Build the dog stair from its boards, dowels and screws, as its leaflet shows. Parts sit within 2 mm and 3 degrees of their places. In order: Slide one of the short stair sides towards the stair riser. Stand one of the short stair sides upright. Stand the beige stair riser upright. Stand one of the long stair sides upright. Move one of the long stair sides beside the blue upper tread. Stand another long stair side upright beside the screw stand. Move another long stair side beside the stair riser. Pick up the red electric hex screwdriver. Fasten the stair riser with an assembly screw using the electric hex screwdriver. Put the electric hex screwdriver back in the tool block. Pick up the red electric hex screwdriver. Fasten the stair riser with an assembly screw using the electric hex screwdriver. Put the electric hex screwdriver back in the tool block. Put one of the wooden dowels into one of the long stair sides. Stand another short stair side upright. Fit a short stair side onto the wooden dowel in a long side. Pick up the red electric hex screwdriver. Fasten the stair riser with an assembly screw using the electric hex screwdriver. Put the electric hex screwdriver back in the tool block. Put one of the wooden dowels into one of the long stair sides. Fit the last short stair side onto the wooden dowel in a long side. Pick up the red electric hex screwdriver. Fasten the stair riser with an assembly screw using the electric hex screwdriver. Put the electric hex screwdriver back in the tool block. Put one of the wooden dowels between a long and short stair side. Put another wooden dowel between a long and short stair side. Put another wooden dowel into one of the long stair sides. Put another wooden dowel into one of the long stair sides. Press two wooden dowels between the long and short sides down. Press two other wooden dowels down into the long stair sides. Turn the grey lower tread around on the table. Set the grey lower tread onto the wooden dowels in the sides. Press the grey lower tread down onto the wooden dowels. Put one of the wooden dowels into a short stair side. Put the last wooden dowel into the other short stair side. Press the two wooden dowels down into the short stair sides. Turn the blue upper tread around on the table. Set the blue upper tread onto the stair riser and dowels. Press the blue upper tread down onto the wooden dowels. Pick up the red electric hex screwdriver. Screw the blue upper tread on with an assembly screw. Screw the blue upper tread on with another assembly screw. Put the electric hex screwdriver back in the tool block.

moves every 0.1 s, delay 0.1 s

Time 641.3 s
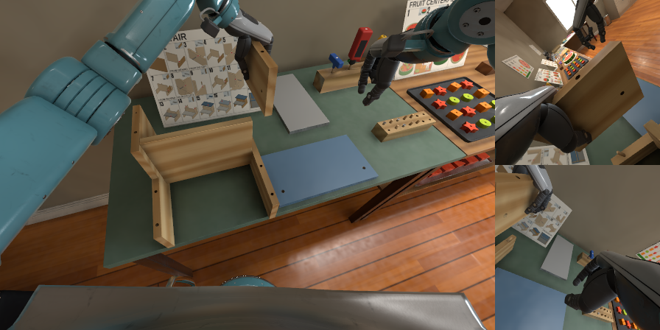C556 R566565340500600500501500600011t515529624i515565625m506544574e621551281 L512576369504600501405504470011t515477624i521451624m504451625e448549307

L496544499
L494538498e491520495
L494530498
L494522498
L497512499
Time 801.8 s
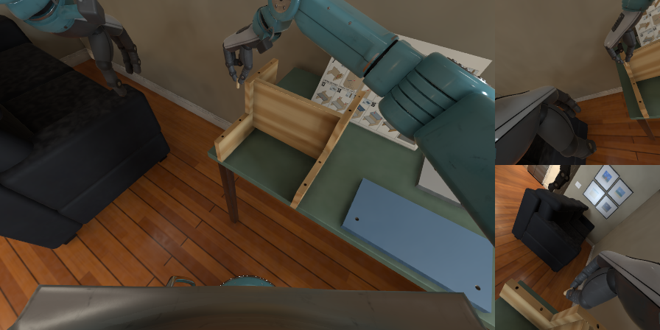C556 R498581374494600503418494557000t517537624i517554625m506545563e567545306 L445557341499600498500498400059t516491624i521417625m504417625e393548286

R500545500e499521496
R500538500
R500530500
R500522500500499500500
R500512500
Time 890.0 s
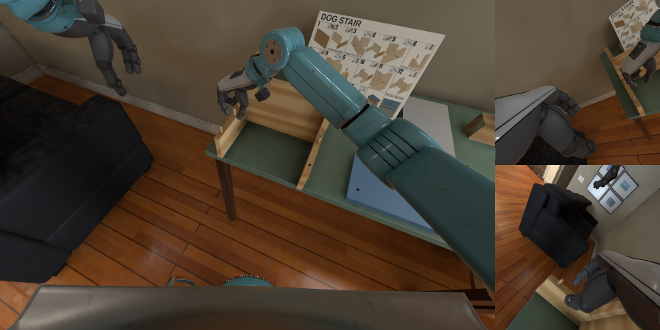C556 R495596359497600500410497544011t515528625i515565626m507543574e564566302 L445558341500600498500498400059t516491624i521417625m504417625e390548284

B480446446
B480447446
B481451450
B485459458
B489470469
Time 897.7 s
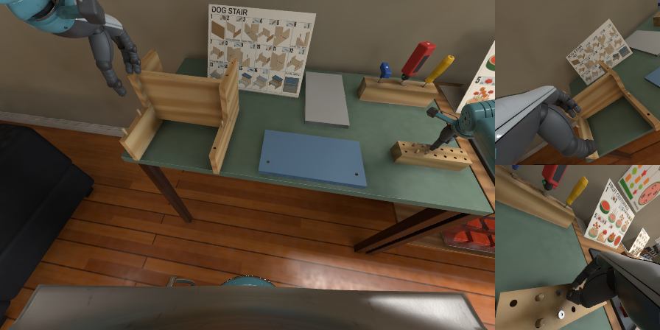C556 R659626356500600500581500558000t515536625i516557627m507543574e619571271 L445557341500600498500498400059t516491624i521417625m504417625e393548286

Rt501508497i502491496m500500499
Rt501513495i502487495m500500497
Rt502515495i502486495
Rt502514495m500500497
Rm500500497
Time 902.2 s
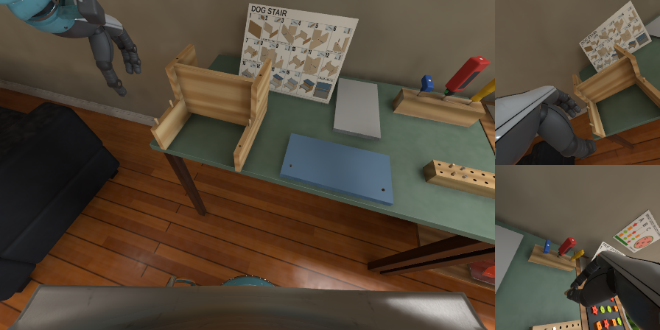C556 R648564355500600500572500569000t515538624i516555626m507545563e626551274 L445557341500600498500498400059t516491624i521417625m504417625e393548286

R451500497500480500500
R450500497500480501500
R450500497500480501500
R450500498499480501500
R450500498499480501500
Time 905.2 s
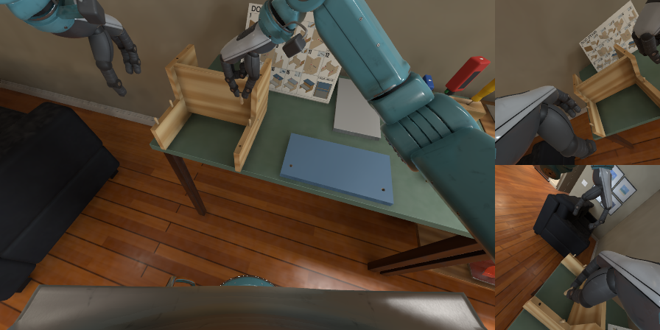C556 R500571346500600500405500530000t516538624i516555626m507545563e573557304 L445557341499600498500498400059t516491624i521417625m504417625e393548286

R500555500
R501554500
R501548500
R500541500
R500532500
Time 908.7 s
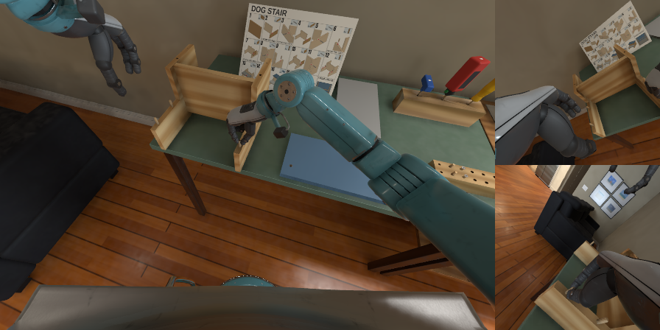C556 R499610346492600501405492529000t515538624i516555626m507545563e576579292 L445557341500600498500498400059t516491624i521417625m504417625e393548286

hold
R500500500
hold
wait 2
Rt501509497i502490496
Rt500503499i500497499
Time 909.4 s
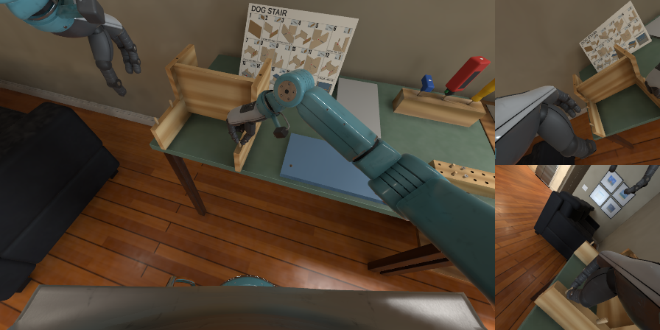C556 R499610346492600501405492529000t515538624i516555626m507545563e576579292 L445557341500600498500498400059t516491624i521417625m504417625e393548286

Rt500499500i500501500
Rt500499500i500501500
Rt500498500i500502500
Rt500498500i500502500
Rt500494500i499507500m500500502
Rt500492500i499508500
Rt500494500m500499507
Rt500497500m500499504
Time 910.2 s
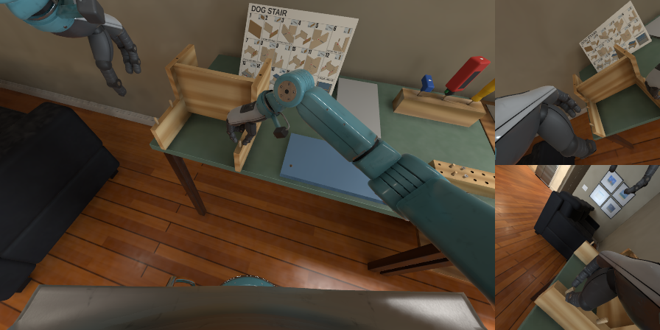C556 R499610346492600501405492529008t515531625i515563626m507545565e576579292 L445557341500600498500498400059t516491624i521417625m504417625e393548286

hold
Ri500500499m500499504
hold
hold
Rm499501502
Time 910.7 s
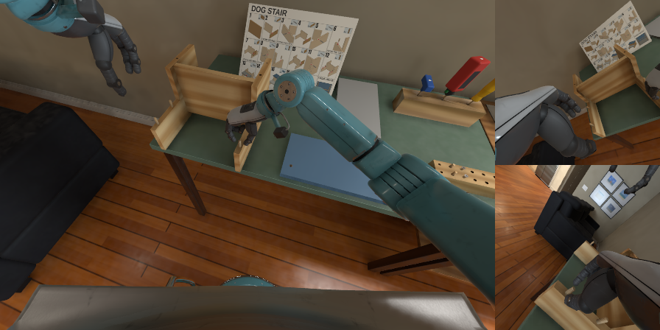C556 R499610346492600501405492529011t515528625i515565625m507543572e576579292 L445557341500600498500498400059t516491624i521417625m504417625e393548286

hold
hold
R500494500
R501487500m500500501
R501478500
R500473500
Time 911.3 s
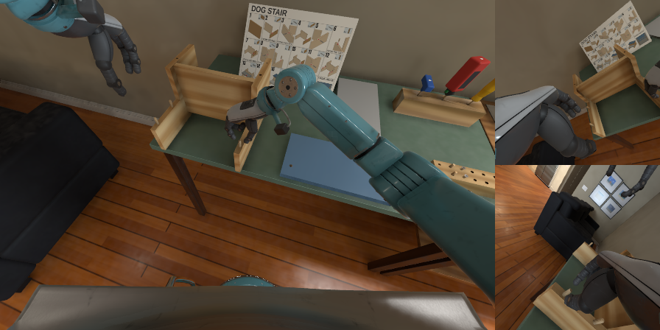C556 R499605346492600501405492529012t515528625i515566625m506543574e576577294 L445557341500600498500498400059t516491624i521417625m504417625e393548286

R500473500
R499478500
R500488500
R500496500
hold
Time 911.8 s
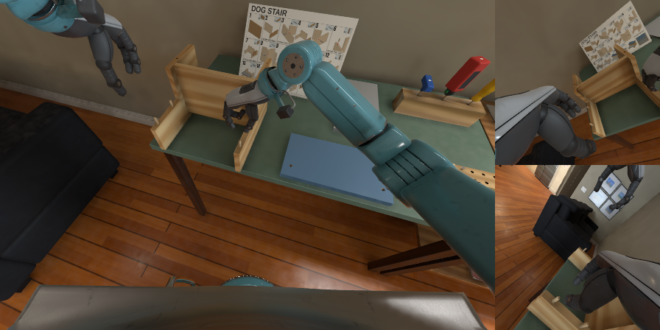C556 R499596346492600501405492529012t515528625i515566625m506543574e576573296 L445557341500600498500498400059t516491624i521417625m504417625e393548286

hold
hold
R510491499500506499500
R520482498499511499500
R528474497499515499500
R532472497499517499500
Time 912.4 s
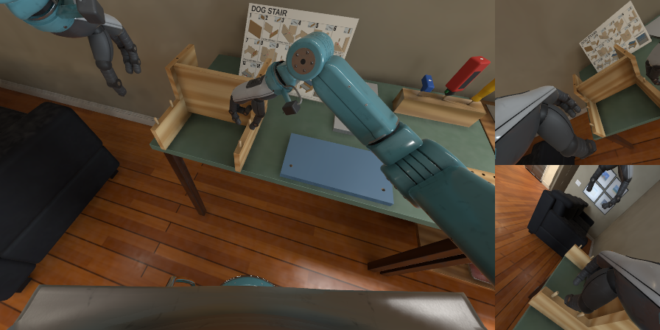C556 R505591346493600501408493538012t515528625i515566625m506543574e580573296 L445557341500600498500498400059t516491624i521417625m504417625e393548286

R533470497499519499500
R534470497499519499500
R534471496499519499500
R534472496499519499500
R533475497499519499500
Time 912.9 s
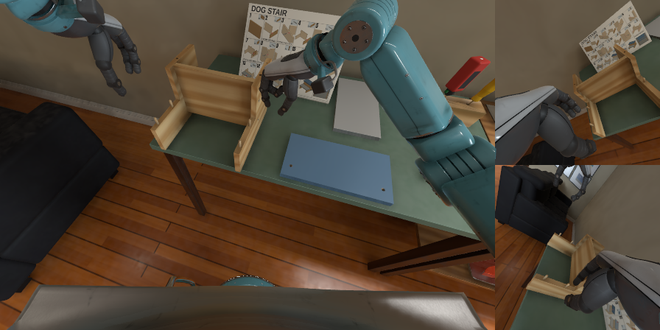C556 R522576344495600502426495567012t515528625i515566625m506543574e592569294 L445557341500600498500498400059t516491624i521417625m504417625e393548286

R533480497498518499500
R534485497498518499500
R534488497499519499500
R534491497499519499500
R534494497499519499500
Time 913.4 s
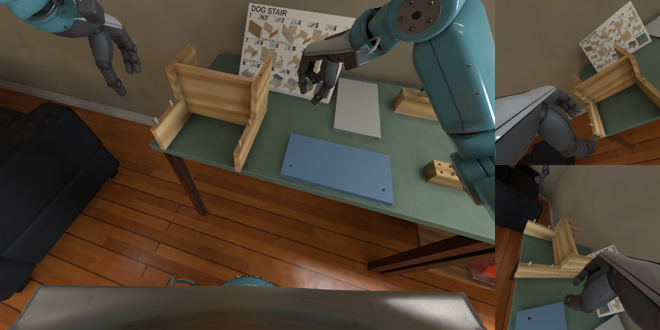C556 R540567343497600502453497588012t515528625i515566625m506543574e601564292 L445557341500600498500498400059t516491624i521417625m504417625e393548286

R534498497499519498500e519493490
R534499497499519498500e523488488
R534500497499518499500e522488488
R533500497499518499500e521488487
R529500497499516499500e519487488
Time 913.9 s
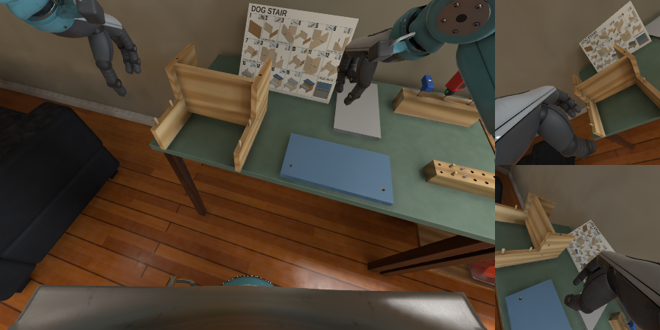C556 R558566341499600501485499599012t515528625i515566625m506543574e612560286 L445557341500600498500498400059t516491624i521417625m504417625e393548286

R524499497499514499500e515489490
R514500498
R505500500
hold
hold
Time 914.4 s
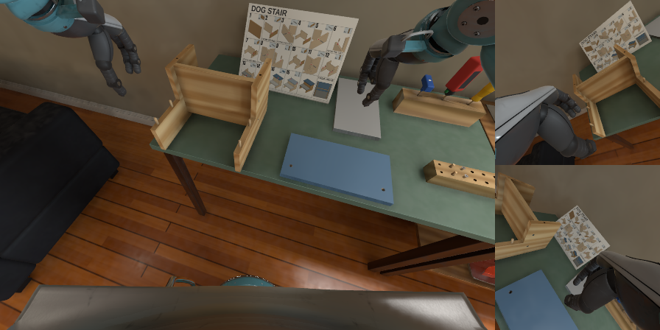C556 R566566340500600500501500600012t515528625i515566625m506543574e618556282 L445557341500600498500498400059t516491624i521417625m504417625e393548286

R500500500500501500500
hold
R500500500500500500500
B502503497
B508512488
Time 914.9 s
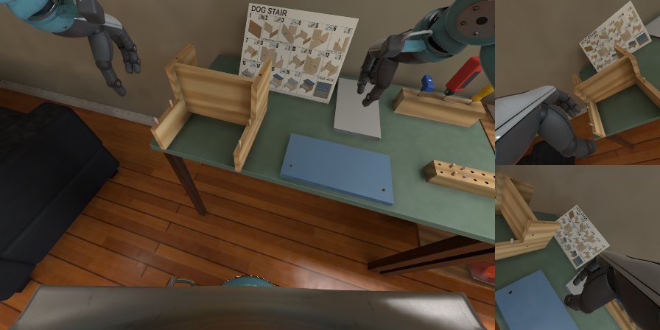C556 R566566340500600500501500600012t515528625i515566625m506543574e618556282 L445557341499600498500498400059t516491624i521417625m504417625e393548286

B516523475
B524534462
B530542453
B534547448
B534548447
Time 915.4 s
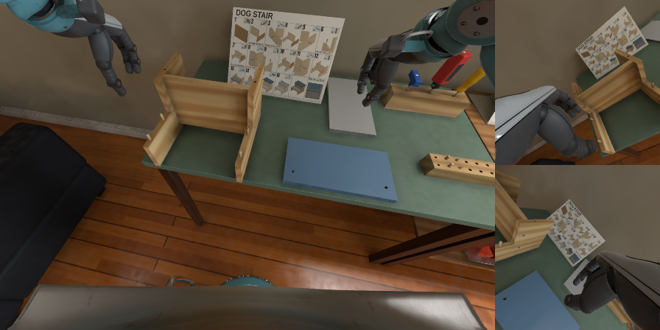C556 R566566340500600500501500600012t515528625i515566625m506543574e619556282 L445557341499600499500499400059t516491624i521417625m504417625e394548282

B532546450
B528540456
B522531466
B514519478
B505507491
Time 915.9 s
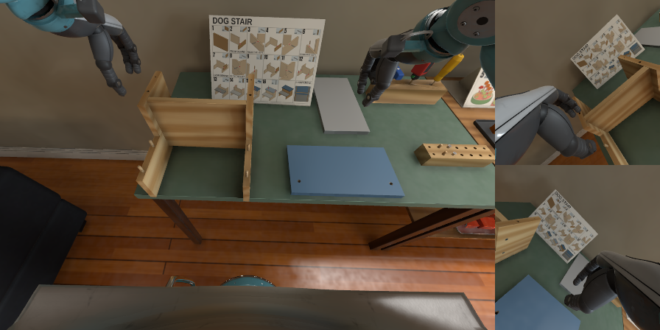C556 R566566340500600500501500600012t515528625i515566625m506543574e619556281 L445557341500600498500498400059t516491624i521417625m504417625e393548285

hold
hold
hold
hold
hold
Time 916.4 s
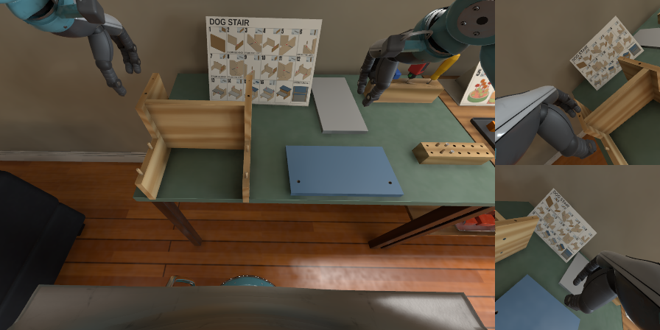C556 R566566340500600500501500600012t515528625i515566625m506543574e618556282 L445557341500600498500498400059t516491624i521417625m504417625e393548286

hold
Lt500499500
Lt515492501i501490499m500495501
Lt542469494i502471494m500482502
Lt553446478i505451481m500459496
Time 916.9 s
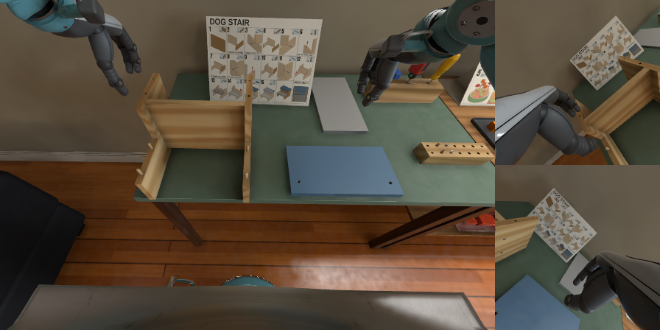C556 R566566340500600500501500600012t515528625i515566625m506543574e618556282 L445557341500600498500498400059t524486625i521411625m504414626e393548286

Lt537430460i505454475m500442481
Lt501433455i503474483m501451476
Lt484455469i501490491
Lt484478485i501494494m500490490
Lt492494496
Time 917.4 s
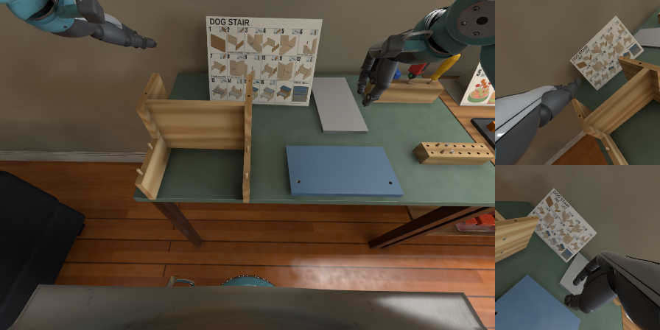C556 R566566340500600500501500600012t515528625i515566625m506543574e618556282 L445557341500600498500498400030t562399576i526361601m505349604e393548286

Lt496498500
Rt515506500i500508501m500502504
Rt539523492i500535498m499511532
Rt549542477i503561485m497554551
Rt535555462i507561476m497598528
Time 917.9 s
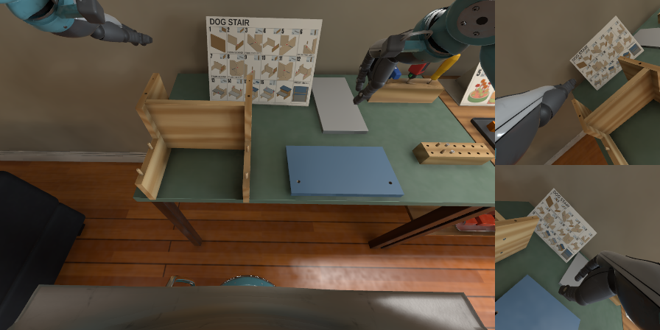C556 R566566340500600500501500600016t553547618i516600624m505556609e618556282 L445557341500600498500498400029t556396574i527357597m504347602e393548286

Rt504556456i510541475m500597494
Rt489538469i508517487m501558476
Rt489519484i505507493
Rt493506496i502504496m500505495
R500500500500499501500i501502497m500502498 L500500500500501499500
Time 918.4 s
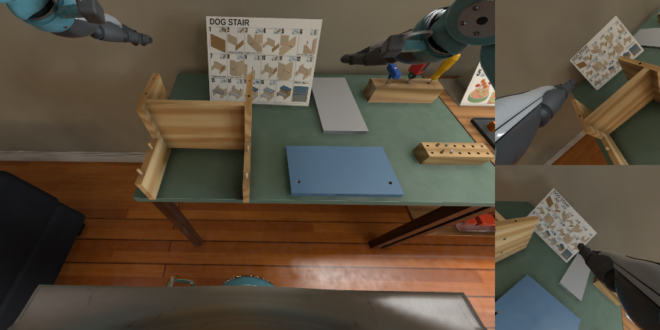C556 R566566340500600500501500600028t558603574i526641600m504652603e618556282 L445557341500600498500498400029t556396574i527357597m504347602e393548286

R497500498500493504500 L499500500500506496500
R494499497500487507500t499500500 L499500500501512493500
R493499496501484508500 L498501500502515491500
R493499496501483509500 L498501500502516490500
R494499496500483509500 L498502499501516490500
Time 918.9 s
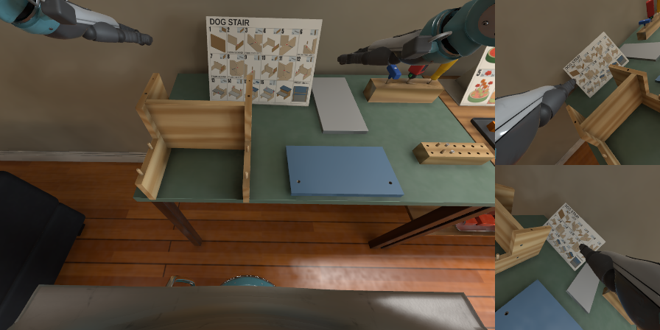C556 R564565339491600499483499598028t555604574i526641600m504653602e620557279 L445557341509600499483501402029t556396574i527357597m504347602e389550281

R493499497500483509500 L498502498501516490500
R492500497500483509500 L498504498501515490500
R491501497501483509500 L497505497501515490500
R489503497501484510500 L497506497501515490500
R485506497500484510500 L497507496501516490500
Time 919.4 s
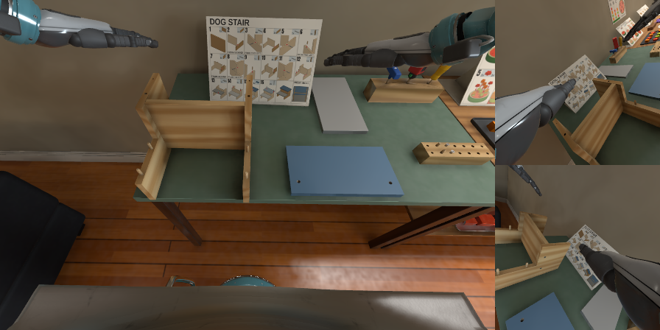C556 R558565337474596494452492587028t556604574i526641600m504653602e622562274 L445559339528596496454510412029t556396574i527357597m504347602e384555272

R481511497500483509500 L497508496501516491500
R476515497500483509500 L497509496501515491500
R470522497500483508500 L497512496501515490500
R464528498500484508500 L497515496501516490500
R460533498501485508500 L497521497501516491500
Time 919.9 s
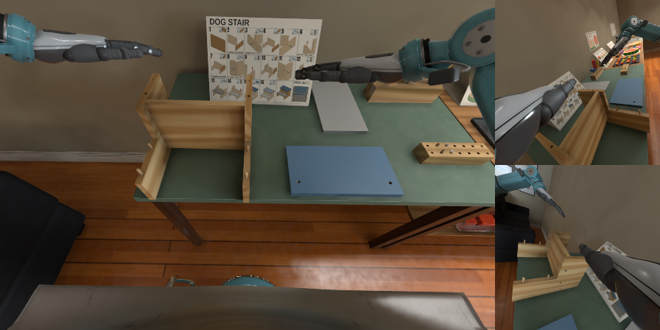C556 R546573335463592485431484571028t556604574i526641600m504653602e618568275 L444564337541591489435520426029t556396574i527357597m504347602e383560269

R459535498501486508500 L498527497501515491500
R458535498500486508500 L499535498501514491500
R458535498500486508500 L499543498501513492500
R458536498500486507500 L499549499501511493500
R458535499501486507500 L499552500501510495500
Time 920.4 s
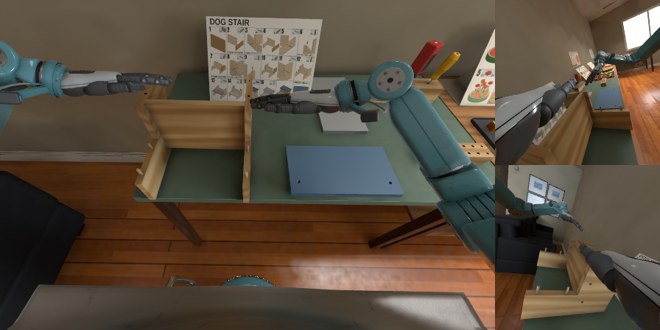C556 R524591333456586475418472551028t556604574i526641600m504653602e603581278 L443581335551584479423533445029t556396574i527357597m504347602e388570268

R457535499501487507500 L499553501501508496500
R458535498501487508500 L500553501501507496500
R460536498501487507500 L500552500501507496500
R464536499501488506500 L500549500501506497500
R474535499501492504500 L500543501500504499500
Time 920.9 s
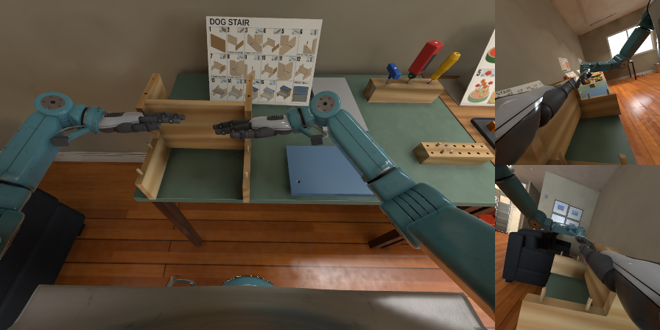C556 R501611332452580463413460528028t556604574i526641600m504653602e579588284 L443610335555579473419542458029t556396574i527357597m504347602e399581271

R486533499500495502500 L500536500500502500500
R495529500 L500528500500501500500
R499522500 L500521500
R500512500 L500512501
L500504500
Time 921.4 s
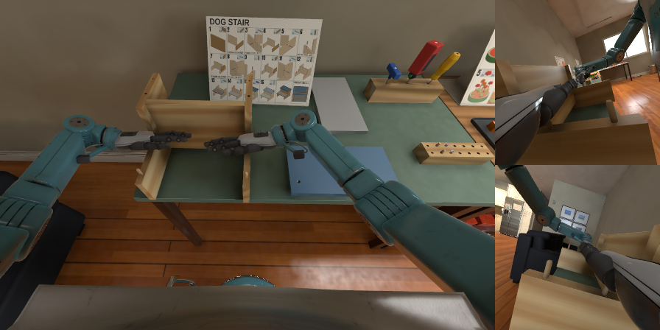C556 R497624331452579461412458524028t556604574i526641600m504653602e571589284 L443624335555578471419542460029t556396574i527357597m504347602e405583275

hold
hold
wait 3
R501500500
hold
hold
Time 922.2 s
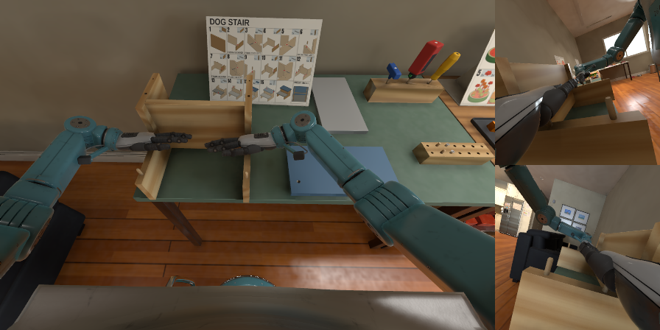C556 R497624332452579461412459524028t556604574i526641600m504653602e571589284 L443624335555579471419542460029t556396574i527357597m504347602e405583274

hold
R500503500 L500502500
R500505500 L500505500
R500506500 L500507500
R500507500 L500507500
R500508500 L500507500
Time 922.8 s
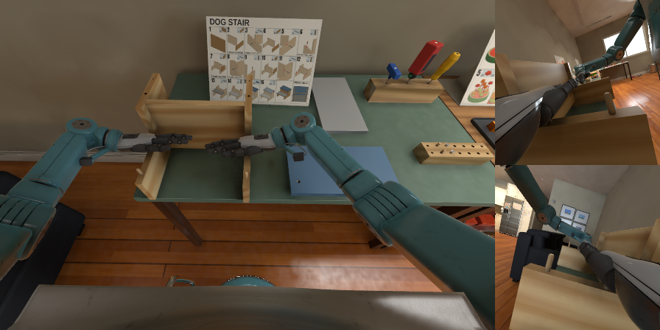C556 R497625332452579461412458524028t556604574i526641600m504653602e571589284 L443626336555579472419542460029t556396574i527357597m504347602e405584275

R501509499 L501508499
hold
L500504498
R502504498500501501500
hold
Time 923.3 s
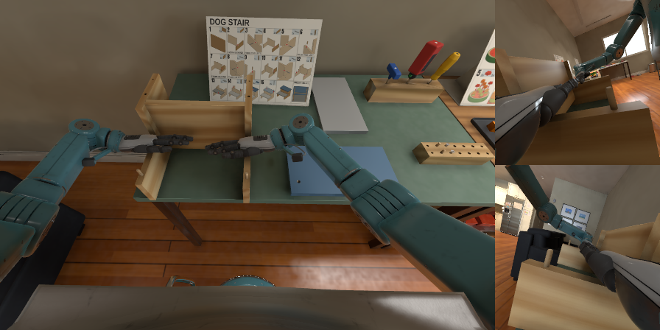C556 R497627332453579461412459523028t556604574i526641600m504653602e570589285 L443627336554579471418542460029t556396574i527357597m504347602e406583276

hold
R502506498 L500505498
R501508498 L500508498
R501511498 L500510498
R502513498 L500512498
R502514498 L500513497
